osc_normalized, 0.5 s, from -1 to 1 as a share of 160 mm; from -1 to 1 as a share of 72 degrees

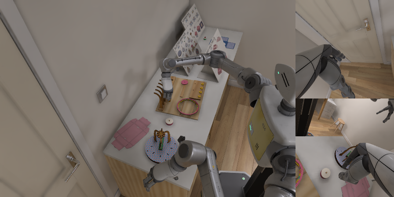R 552 -408 218, 8 5 -100, -17 98 4, 5, tips 16 35 134, 17 66 135, 7 47 80, -11 43 71. L 569 249 414, 0 0 -100, -96 -29 0, 104, tips 9 10 133, 25 -112 135, 6 -113 135, -11 -113 131. Base. Camera 531 625 1310, 11 -68 -73, -99 -8 -7

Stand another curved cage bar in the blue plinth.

[0.127, -0.697, -0.026, -0.015, 0.033, -0.191, 0.89, 0.000, 0.000, 0.000, 0.000, 0.000, 0.000, 0.000, 0.000, 0.000, 0.000, 0.000, 0.000, 0.000, -0.002, 0.000, 0.000, 0.000, 0.000, -1.00, 0.000, 0.000, 0.000, 0.000, 0.000, 0.000, 0.000, 0.000, 0.000, 0.000, 0.000, 0.000, 0.000, 0.000, 0.000]
